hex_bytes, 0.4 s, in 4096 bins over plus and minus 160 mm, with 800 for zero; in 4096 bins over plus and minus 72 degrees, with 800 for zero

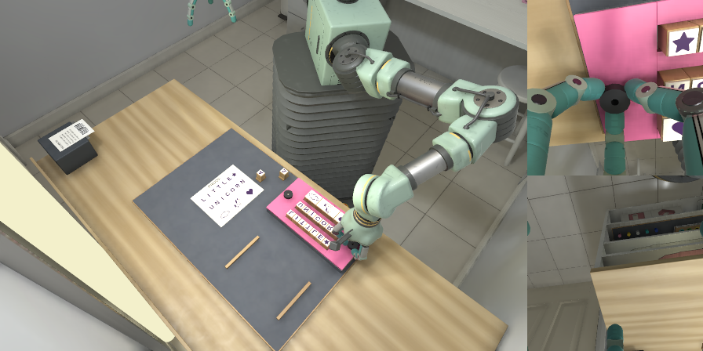R -181 646 1111, 0 100 0, 13 0 -99, 142, tips 0 -82 147, 71 41 147, -71 41 147. L 219 832 364, 0 100 0, -93 0 38, 20, tips 0 18 146, 16 -9 146, -15 -9 146. Base. Camera 882, -1 82 57, 100 1 0

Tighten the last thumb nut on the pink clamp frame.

8008008008008008000008008008008008008008008008008007FD8017FA808D4DF618008008008008008007F2806808800800800
